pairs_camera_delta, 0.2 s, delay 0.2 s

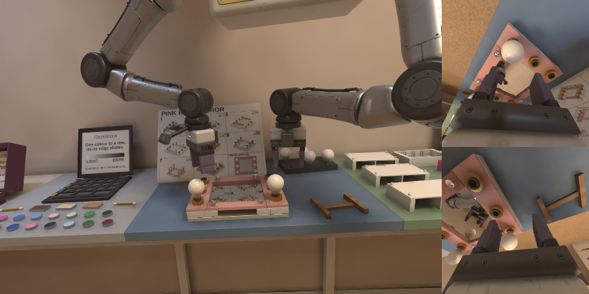R 196 43 763, 8 97 23, 95 0 -32, 60. L -50 50 734, 8 97 24, -41 -18 89, 60. Base. Camera 361, -8 -97 -24

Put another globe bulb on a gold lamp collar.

R: position x=+57 y=-15 z=+66 rotation rx=-2.4 ry=-29.7 rz=-7.4 | L: position x=+57 y=-15 z=+52 rotation rx=-2.9 ry=-34.1 rz=-8.5 | base forward=+0 left=+0 turn_left=+0.0
